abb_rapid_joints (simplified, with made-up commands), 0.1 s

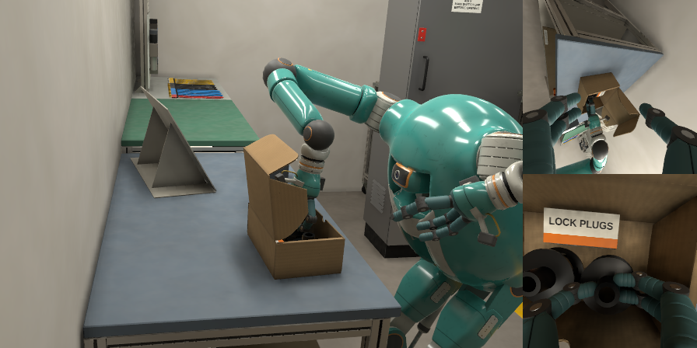R joints 131 49 -97 119 -91 71 5, 440 -31 45, 19 0 -98, 6 -100 1, 21, tips 0 -23 131, 12 12 130, -12 16 129. L joints 127 147 -97 138 -42 46 6, 367 316 194, 54 -62 -57, 83 26 50, 82, tips 0 51 146, 12 -48 147, -12 -49 147. Torso joints 371. Base. Camera 954 1054 566, -34 -89 -31, -94 34 5
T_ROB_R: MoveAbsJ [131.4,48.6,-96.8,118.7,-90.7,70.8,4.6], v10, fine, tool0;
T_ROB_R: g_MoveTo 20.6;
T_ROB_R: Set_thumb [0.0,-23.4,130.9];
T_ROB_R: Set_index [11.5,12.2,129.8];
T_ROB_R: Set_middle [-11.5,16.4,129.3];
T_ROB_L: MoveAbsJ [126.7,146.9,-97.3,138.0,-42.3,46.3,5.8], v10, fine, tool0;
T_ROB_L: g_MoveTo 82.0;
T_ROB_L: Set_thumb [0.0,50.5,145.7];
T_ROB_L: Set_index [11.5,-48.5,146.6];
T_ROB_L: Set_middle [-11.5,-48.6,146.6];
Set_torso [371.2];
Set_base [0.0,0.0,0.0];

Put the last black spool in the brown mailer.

T_ROB_R: MoveAbsJ [131.3,48.3,-96.8,118.6,-91.0,70.7,4.9], v20, fine, tool0;
T_ROB_R: g_MoveTo 24.5;
T_ROB_R: Set_thumb [0.0,-25.9,129.9];
T_ROB_R: Set_index [11.5,15.3,129.8];
T_ROB_R: Set_middle [-11.5,19.5,129.3];
T_ROB_L: g_MoveTo 81.5;
T_ROB_L: Set_thumb [0.0,50.8,145.5];
T_ROB_L: Set_index [11.5,-48.8,146.6];
T_ROB_L: Set_middle [-11.5,-48.1,146.5];
